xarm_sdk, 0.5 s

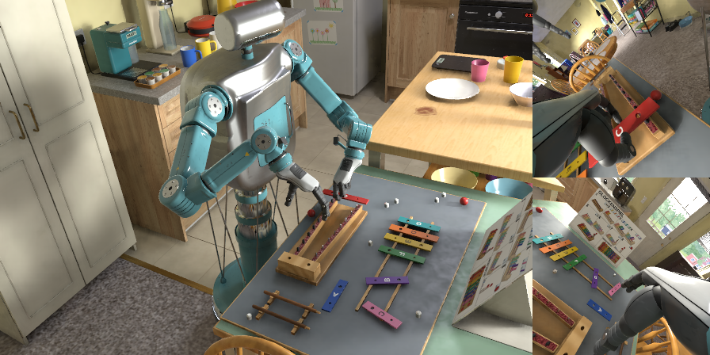R 456 -338 255, 0 0 -100, 100 0 0, 96, tips 15 -12 123, 21 106 124, 4 106 125. L 409 -30 78, 0 0 -100, -3 100 0, 12, tips 18 -27 107, 18 -64 108, 7 -44 63. Base. Camera 1051 -1304 1098, -50 67 -54, 83 54 -9
right.set_servo_cartesian([455.6, -337.7, 255.0, -180.0, 0.1, 90.0])
right.set_gripper_position(850)
right.move_thumb(15.0, -12.0, 123.1)
right.move_index(21.2, 105.6, 124.3)
right.move_middle(4.0, 106.3, 125.3)
left.set_servo_cartesian([409.0, -30.1, 78.1, 179.8, 0.0, -178.2])
left.set_gripper_position(104)
left.move_thumb(17.6, -27.5, 107.2)
left.move_index(17.7, -63.9, 107.6)
left.move_middle(6.5, -44.4, 63.3)
base.move(0.0, 0.0, 0.0)

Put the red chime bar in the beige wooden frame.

right.set_servo_cartesian([455.6, -337.6, 255.0, -180.0, 0.0, 90.0])
left.set_servo_cartesian([408.9, -32.3, 70.8, 180.0, 0.0, -178.2])
left.set_gripper_position(0)
left.move_thumb(17.5, -33.3, 104.1)
left.move_index(19.0, -56.2, 104.1)
left.move_middle(6.5, -44.5, 63.2)
